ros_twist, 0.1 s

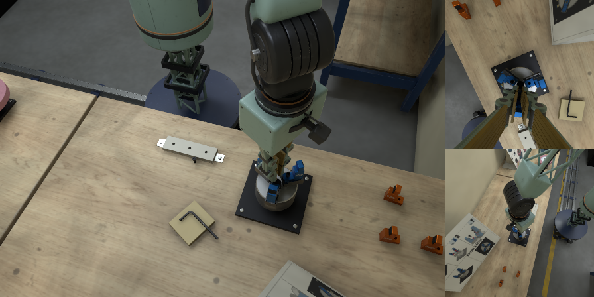R 532 -632 119, 0 0 -100, -51 -86 0, 8. Camera 582 -992 778, -22 48 -85, 95 32 -6

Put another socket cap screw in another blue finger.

twist: {linear: {x: 0.002, y: -0.001, z: 0.005}, angular: {x: 0.01, y: 0.02, z: 0.00}}
gripper: {position: 0.022}
